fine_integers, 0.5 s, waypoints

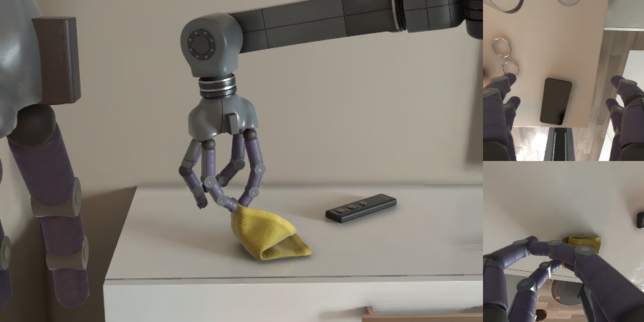R 475 -740 91, -14 -3 -99, -94 -31 14, 0, tips 22 -50 176, 22 -36 149, -22 8 178, -22 -10 177. L 616 -14 276, 0 0 -100, 0 -100 0, 151, tips 22 88 176, 22 -88 176, -22 -88 176, -22 88 176. Camera 513 212 444, -5 -95 -29, -100 5 1
47540,-73998,9064,24568,-17800,-1490,0,2183,-5034,17602,2211,-3629,14893,-2211,786,17772,-2211,-1049,17739,61637,-1366,27619,-31401,6,-13,15130,2211,8759,17590,2211,-8761,17589,-2211,-8762,17588,-2211,8767,17586

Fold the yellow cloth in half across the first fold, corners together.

50131,-73325,8048,23710,-17582,-2409,0,2185,-5039,17606,2211,-3663,14851,-2211,-3665,14796,-2211,3392,14974,61690,-1295,27583,-31412,-4,5,15130,2211,8759,17590,2211,-8761,17589,-2211,-8762,17588,-2211,8766,17586
